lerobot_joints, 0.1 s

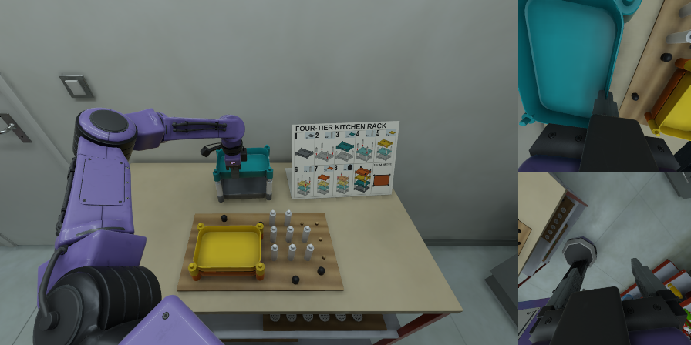R joints 165 -15 -52 100 52 -99 -23, 372 -454 475, 0 0 -100, 0 -100 0, 94. L joints 119 60 35 79 -52 -73 -20, 543 490 147, 7 5 -100, -75 -65 -8, 2. Torso joints 833. Base. Head 38 44. Camera 115 50 733, 57 44 -69, 61 -79 0
{"right_j1.pos": 164.8, "right_j2.pos": -15.3, "right_j3.pos": -51.8, "right_j4.pos": 100.3, "right_j5.pos": 52.0, "right_j6.pos": -99.4, "right_j7.pos": -22.6, "right_grip.pos": 100, "left_j1.pos": 119.5, "left_j2.pos": 60.2, "left_j3.pos": 34.6, "left_j4.pos": 78.9, "left_j5.pos": -52.1, "left_j6.pos": -73.0, "left_j7.pos": -20.2, "left_grip.pos": 2, "t1.pos": 832.6, "forward.pos": 0.0, "left.pos": 0.0, "turn_left.pos": 0.0, "pan.pos": 37.6, "tilt.pos": 43.6}

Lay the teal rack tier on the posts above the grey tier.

{"right_j1.pos": 164.9, "right_j2.pos": -15.4, "right_j3.pos": -51.9, "right_j4.pos": 100.4, "right_j5.pos": 52.0, "right_j6.pos": -99.3, "right_j7.pos": -22.7, "right_grip.pos": 100, "left_j1.pos": 117.8, "left_j2.pos": 59.8, "left_j3.pos": 34.5, "left_j4.pos": 78.5, "left_j5.pos": -52.7, "left_j6.pos": -70.8, "left_j7.pos": -20.9, "left_grip.pos": 0, "t1.pos": 832.7, "forward.pos": -0.1, "left.pos": 0.0, "turn_left.pos": 0.0, "pan.pos": 37.5, "tilt.pos": 43.6}
